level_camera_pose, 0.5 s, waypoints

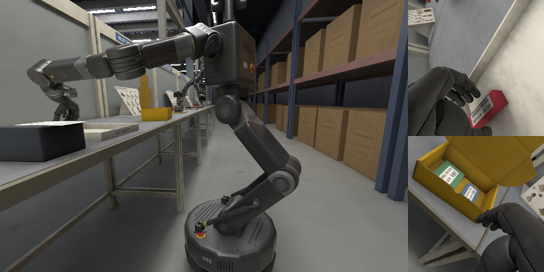R -91 -44 1384, 0 100 0, -100 0 -7, 96, tips 15 -10 124, 21 102 126, 4 104 125, -13 104 122, -27 102 103. L -583 79 764, -42 91 8, -18 0 -98, 46, tips 15 -16 125, 21 -78 125, 4 -78 125, -12 -78 122, -27 -80 109. Base. Camera 938, 0 18 98, 100 2 0
R477489596500600500400500493096t500500500i500500500m500500500r500500500l500500500 L354520441458591508482500402046t500500500i500500500m500500500r500500500l500500500 B500500500

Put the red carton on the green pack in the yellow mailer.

R477489596500600500400500492096t500501500i500502500m500499500r500499500 L354524441458591507482500402040t500494500i500505500m500505500r500505500l500505500
